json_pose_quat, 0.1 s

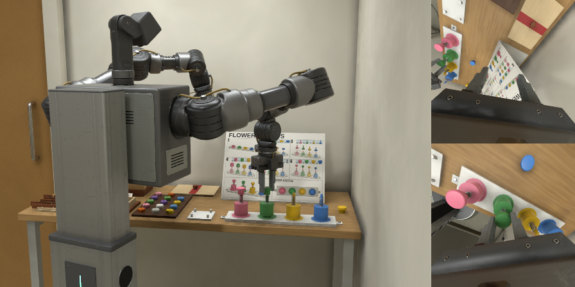R 479 -295 119, 0 0 -100, 83 -56 0, 32. L 657 4 302, 11 -22 -97, 88 47 0, 63. Base. Camera -1122 -854 574, 89 42 -17, 43 -90 -1
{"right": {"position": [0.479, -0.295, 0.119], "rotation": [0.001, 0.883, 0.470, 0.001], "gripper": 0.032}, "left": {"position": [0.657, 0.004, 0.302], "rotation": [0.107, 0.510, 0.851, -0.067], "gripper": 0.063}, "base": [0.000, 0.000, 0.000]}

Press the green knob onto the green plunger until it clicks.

{"right": {"position": [0.478, -0.296, 0.117], "rotation": [0.002, 0.883, 0.470, 0.000], "gripper": 0.020}, "left": {"position": [0.657, 0.003, 0.302]}}
